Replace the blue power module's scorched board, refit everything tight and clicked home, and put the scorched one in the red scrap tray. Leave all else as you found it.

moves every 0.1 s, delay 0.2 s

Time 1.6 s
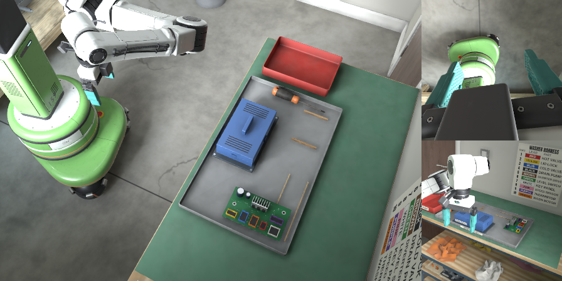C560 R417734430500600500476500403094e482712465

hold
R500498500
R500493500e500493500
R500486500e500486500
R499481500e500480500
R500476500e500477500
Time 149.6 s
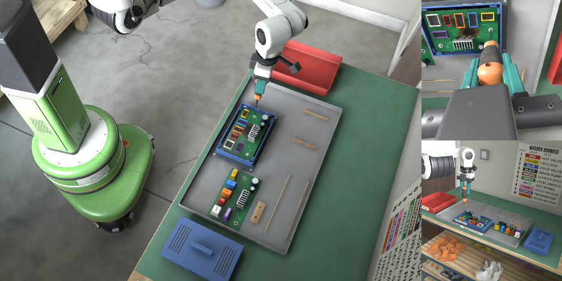C560 R537747443498600501533500595031e506692518

hold
R500501500
hold
hold
R499501502500476500500
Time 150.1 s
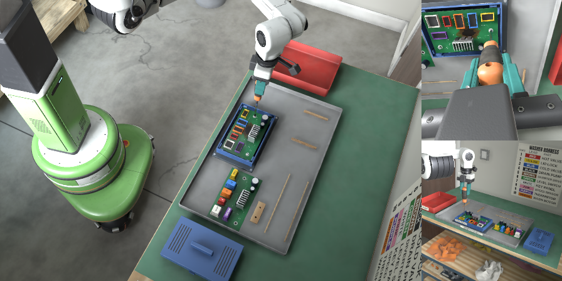C560 R537749443498600501532500595031e506692518

R499501503500452500500
R499501503500443500500
R498501502500444500500e495508503
R498501502500445500500
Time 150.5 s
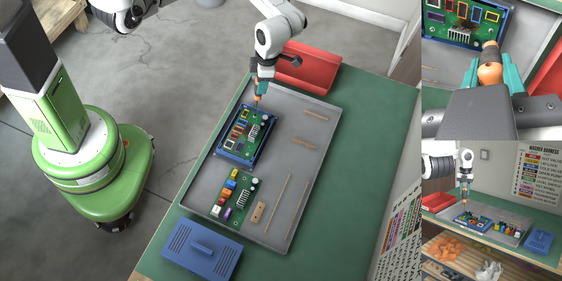C560 R537749444498600499490500599031e505695519

R497501502500445500500
R497501501500446500500
R497501501500446501500e496510501
R497501500500445501500
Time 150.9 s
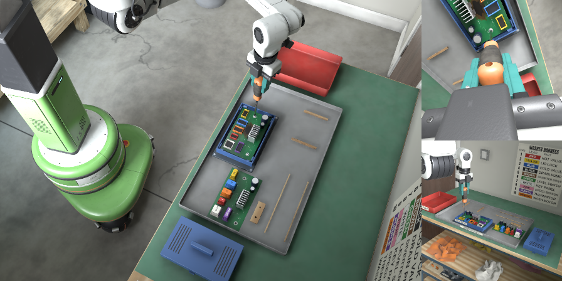C560 R536749444499600498422501563031e503698520

R497501500500445501500
R497501499500446501500e500497501
R497501499500446501500e501492502
R497501498500445501500
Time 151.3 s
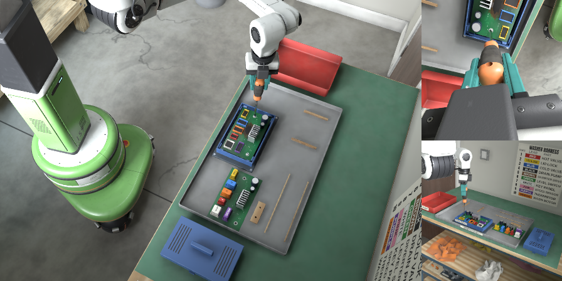C560 R535749444501600498401501489031e501703520

R497501498500446501500e501506497
R498501498500446501500e503495499
R498501498500446501500e503496499
R499501497500446501500
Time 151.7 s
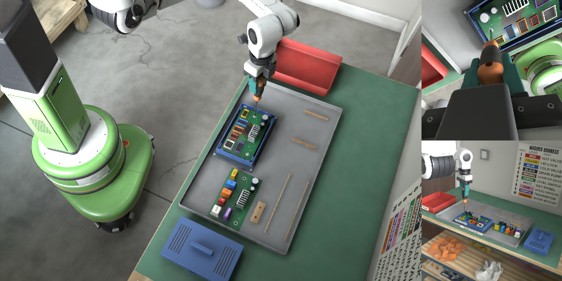C560 R535749444503600499437501422031e502702520

R500501497500446501500e505496496
R500501497499446501500e505493496
R500501498499446501500
R501501498500446500500e504499496
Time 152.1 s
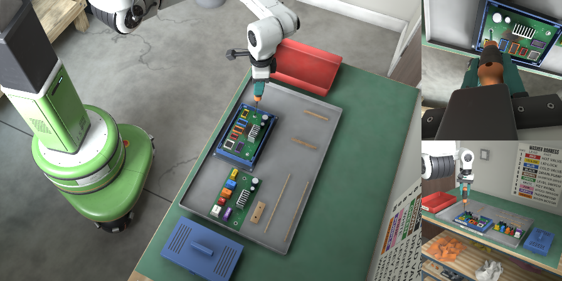C560 R535749443503600501511500401031e503700519

R501501498500446501500e505492497
R502501498499446501500
R501500499500450500500e501506497
R501496499500468500500e502500498
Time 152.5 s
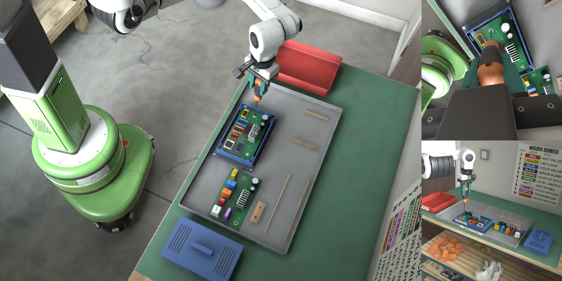C560 R535749442502600502578500438031e505698518

R500493499499490500500e502488501
R499493500499512501500e502481503
R498497501500528500500e501483503
R498500501500542500500
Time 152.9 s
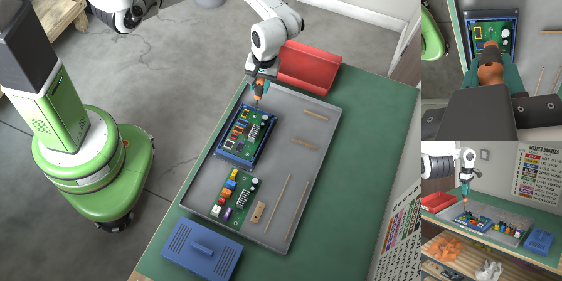C560 R536747442501600502595500468031e506698517

R498499501500552500500
R498499502500557500500e498492503
R498499502500558500500
R498500502500558500500
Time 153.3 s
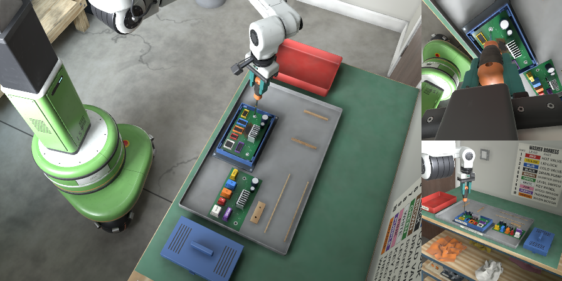C560 R535747442502600501557500418031e505693519

R498500503500559500500
R499499503500559500500
R500499503500558500500e496503504
R501500502500558500500
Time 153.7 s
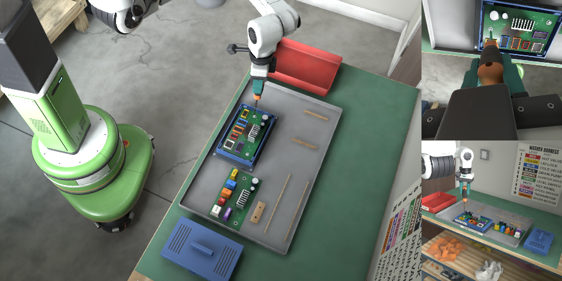C560 R534747443502600499475500403031e504691521

R502500502500559500500
R502499502500559500500e499502501
R502499502500558500500
R503500501500558499500
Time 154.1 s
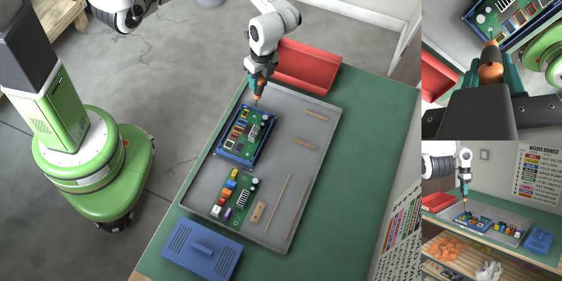C560 R535747444501600498411500455031e503691522

R503499500500558499500
R502499500500559500500
R502499499500559500500
R503500499500559500500e503504496
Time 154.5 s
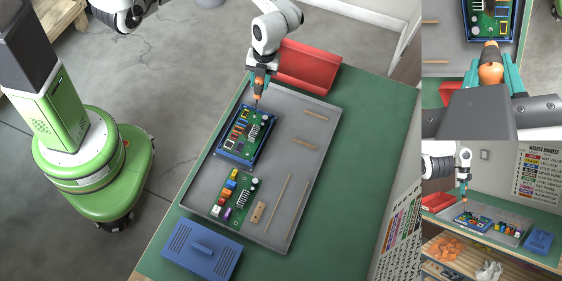C560 R536747445499600498407500537031e503691521

R502500498500558500500
R502500498500558500500
R501499498500557500500
R500499498500549500500e503501496
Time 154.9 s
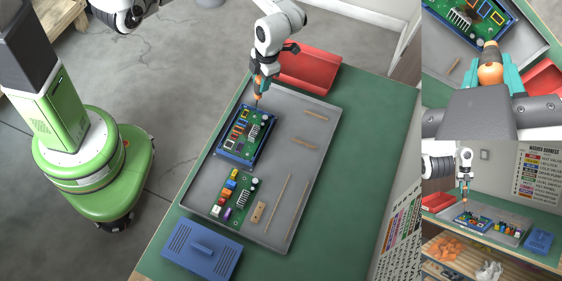C560 R537747444498600499466500594031e504692520

R500500498500538500500
R500501498499522500500
R500502499
R500504500500501500500
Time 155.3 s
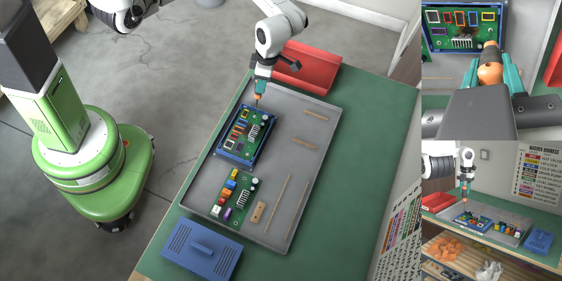C560 R537747443498600501530500595031e506691519

R500505500
hold
R500501500
hold
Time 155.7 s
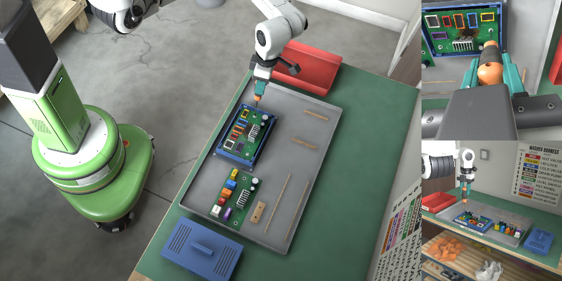C560 R537749443498600501533500595031e506692518

hold
R499501501500477500500
R499501502500454500500
R499501503500445500500e495508504
R498501503500446500500
R498501502500447500500
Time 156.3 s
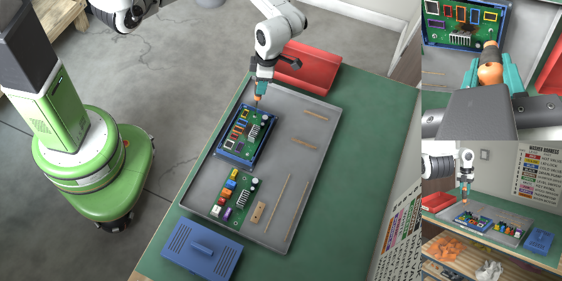C560 R537749444498600500502500600031e505694519

R498501502500448500500
R497501501500448500500e496508501
R497501501500448500500
R497501500500448500500
